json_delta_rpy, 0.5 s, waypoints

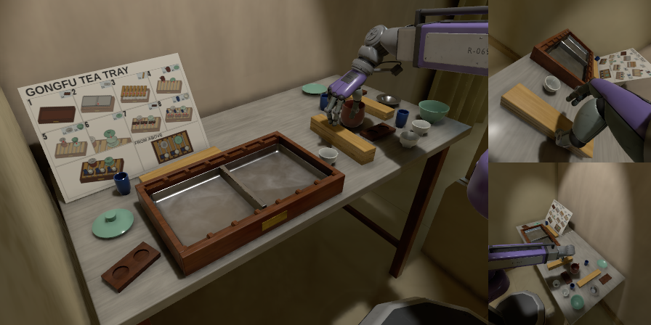R 544 -61 93, 0 1 -100, 22 98 1, 58, tips 15 11 122, 24 84 123, 6 84 123, -9 31 78, -18 33 69. Base. Camera 55 735 575, 62 -53 -58, -66 -75 -3

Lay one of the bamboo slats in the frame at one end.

{"arm": {"position": {"x": 0.2, "y": -5.7, "z": -9.6}, "rotation": {"roll": -0.6, "pitch": 0.1, "yaw": -0.2}, "thumb": {"thumb_x": 0.0, "thumb_y": 0.1, "thumb_z": 0.0}, "index": {"index_x": 0.0, "index_y": -0.4, "index_z": 0.0}, "middle": {"middle_x": -0.1, "middle_y": -0.3, "middle_z": 0.0}, "ring": {"ring_x": -0.1, "ring_y": 0.0, "ring_z": -0.2}, "little": {"little_x": 0.3, "little_y": 0.1, "little_z": 0.3}}}
